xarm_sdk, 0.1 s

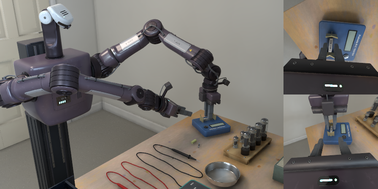R 486 357 103, 32 84 -44, 94 -35 0, 44. L 531 468 59, 0 0 -100, 90 -45 0, 19. Camera 1240 -654 708, -66 65 -38, 71 70 -3
right.set_servo_cartesian([485.7, 357.4, 102.9, 179.7, -63.8, 69.8])
right.set_gripper_position(336)
left.set_servo_cartesian([530.8, 468.2, 59.3, -179.9, 0.3, 63.6])
left.set_gripper_position(144)

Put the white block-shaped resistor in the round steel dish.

right.set_servo_cartesian([485.8, 357.2, 103.1, 179.7, -63.8, 69.8])
left.set_servo_cartesian([530.1, 467.8, 47.0, -180.1, 0.2, 63.6])
